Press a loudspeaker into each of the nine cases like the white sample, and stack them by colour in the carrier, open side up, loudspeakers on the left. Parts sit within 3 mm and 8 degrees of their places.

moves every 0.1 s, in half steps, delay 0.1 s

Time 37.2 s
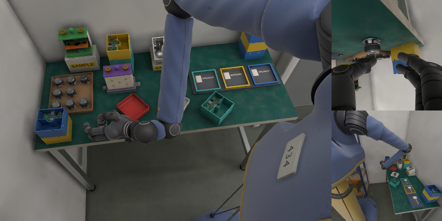C559 R424729375419544538450480416047t500465677i515534678m485534678e509629431

Rt500495500i500497500m500497500
Rt500487501i500495501m500494500
Rt500487501i500490498m500494500
Rt500487500i500490497m500495500
Rt500487500i500490497
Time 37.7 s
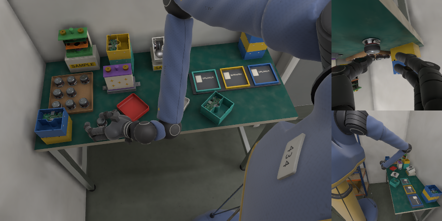C559 R424729375419544538450481416053t500453678i515527677m485528678e509629431

Rt500487499i500490497
Rt500489499i500490496
Ri500491496
Ri500492497
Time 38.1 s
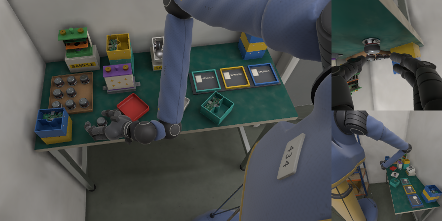C559 R424729375419544538450481416060t500438677i515515673m485526678e509629431

Ri500493498
Ri500494499
Ri500494498
Ri500494498
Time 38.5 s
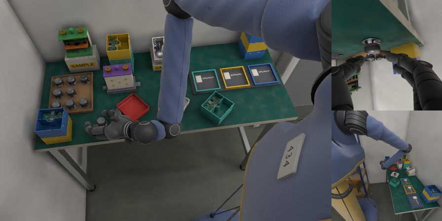C559 R424729375419544538450481416058t500436677i515507671m485526678e509629431

R503502497i500493498e512506503
R505510495i500494498e522516503
R505520497i500494498e534528502
R502524499e540530503
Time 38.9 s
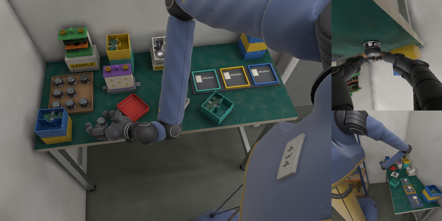C559 R424731374419544538450481416054t500436677i515499668m485526678e511631431

R504520499e538526505
R504512499e530518503
hold
R503500497
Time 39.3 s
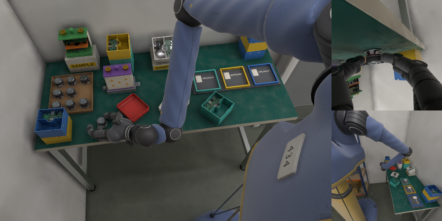C559 R424736375419544539449481416053t500436677i515496667m485526678e517637431

hold
hold
Rt500512500
hold
hold
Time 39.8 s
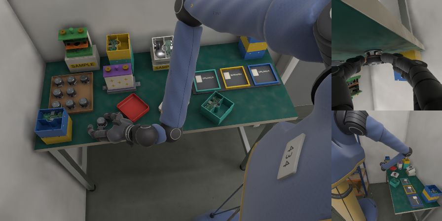C559 R424736375419544538450481416050t500439677i515496667m485526678e518637431

R501496496502500500500t500508500
Rt500510500i500497499
Rt500511499i500495497
Rt500510499i500492495
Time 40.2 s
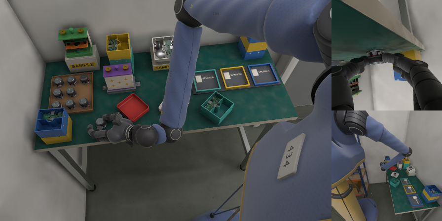C559 R424736375419544538450481416043t500448677i515499669m485526678e518638431

hold
Rt500507499
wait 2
R502490499e514498510
R505480497498500500500e527496515
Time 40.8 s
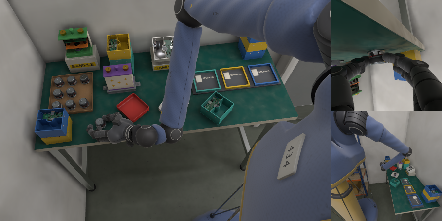C559 R424736375419544538450481416042t500449676i515500670m485526678e518638431

R519468498495500497500e548488530
R534460502492498492500e572476544
R552458504486498489500e594458561
R567458505481496485500
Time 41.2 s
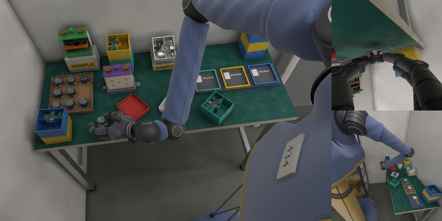C559 R428731375420548537449480416042t500449676i515500670m485526678e527636436

R574464507479496483500
R572468507480496481500
R572472507478496480500
R574476507478496480500e597398552
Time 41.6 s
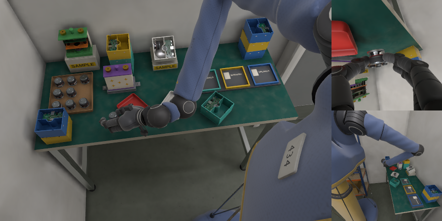C559 R441724377426561528448475418042t500449676i515500670m485526678e545622449

R576478508478496480500e591402542
R576478508476496480500e587408533
R584478510474496478500e590410527
R592478511473496475500e590412521
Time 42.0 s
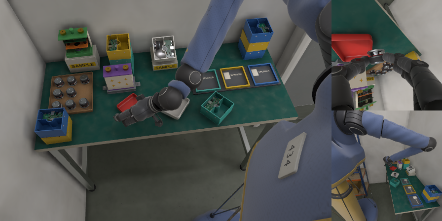C559 R457720379434574516446469422042t500449676i515500670m485526678e564604458

R598478511470496472500
R602480512470498470500
R604480514470498468500
R604484514470496468500
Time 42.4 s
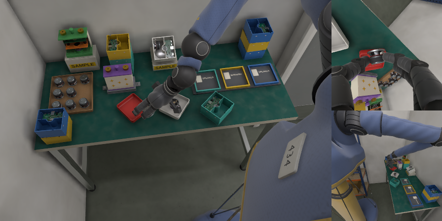C559 R477716381448586499442464427041t500450676i515500669m485526678e583588461

R604486514469496468500
R602488514468498470500
R602490514470498470500
R602494512470496468500
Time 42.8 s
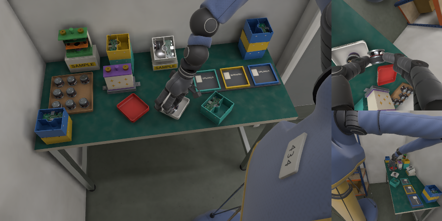C559 R499713384467592479435462434041t500450676i515500669m485526678e601577460

R604496512470496468500
R604498514470498468500
R602500514470498470500
R600504513472496471500
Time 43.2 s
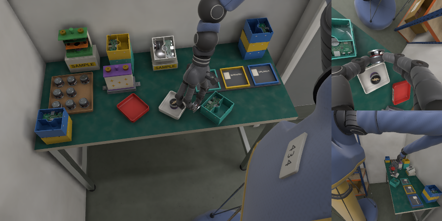C559 R520712387488591460429464440041t500450676i515500669m485526678e613571457

R590510511475496474500
R574516507479498477500
R552520504486498482500
R530522503492498490500
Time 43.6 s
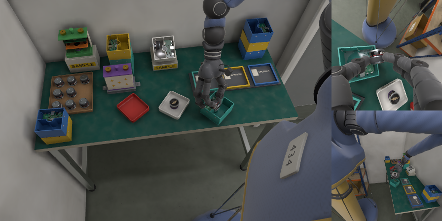C559 R539714389504583444423467445041t500450676i515500669m485526678e615569456

R514518501495498495500
R507512497
hold
R503500497
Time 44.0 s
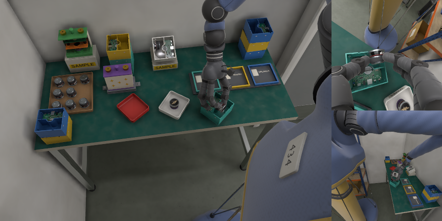C559 R543718390509580440422468446041t500450676i515500669m485526678e612571457

R500498498
R500498498
hold
hold
R500498498
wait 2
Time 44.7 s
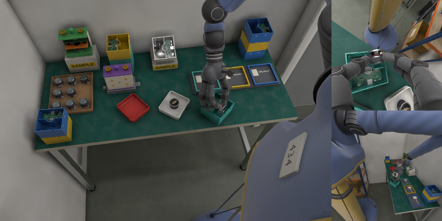C559 R543719390509580441422468446041t500450676i515500669m485526678e612571457

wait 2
R502496499
R502496499500502502500
R504498499497504503500
R507498497497504505500
R507500497
R505506497499502504500
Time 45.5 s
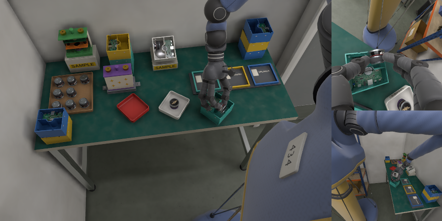C559 R544719390506579439422466448041t500450676i515500669m485526678e614570457

R503512497
R505516497
R505518495500500500500
R505518495
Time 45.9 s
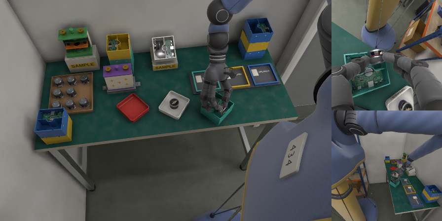C559 R544722390504579439422464449041t500450676i515500669m485526678e613571457

R503516495
R503516497
R503516497
R502512499
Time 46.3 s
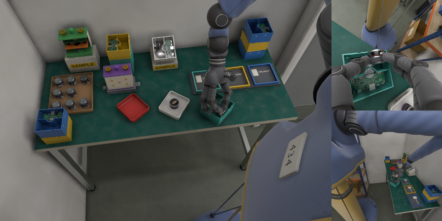C559 R545726389504579438422464449041t500450676i515500669m485526678e611573458

R502508499
hold
hold
hold
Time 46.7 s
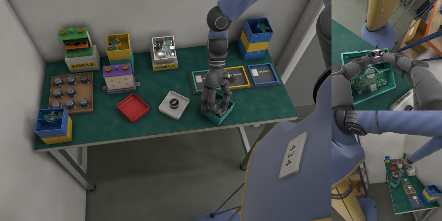C559 R545728389504579438422464449041t500450676i515501670m485526678e609574458

Rt500487499i500498501
Ri500496500
Rt500487499i500495500
Rt500494500i500496500
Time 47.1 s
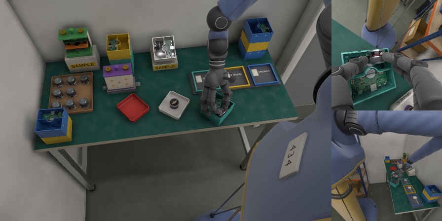C559 R545728389504579438422464449049t500442675i515500670m485526678e609574458

Rt500498501i500499501
Rt500501502i500502501
Rt500503502i500505501
Rt500504502i500505500
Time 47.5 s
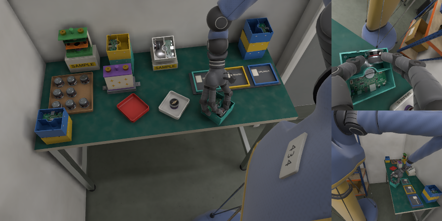C559 R545728389504579439422464449052t500437676i515497671m485526678e609574458

Rt500502500i500503500
Rt500499499i500500499
hold
hold
R500488498t500499500i500499500
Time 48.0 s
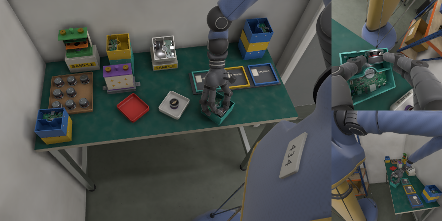C559 R545728389504579438422464449052t500439677i515501670m485526678e609574458

R500474498t500499500
R503460497501494504500
R505452497502486511500
R506452499505472522500e540484487
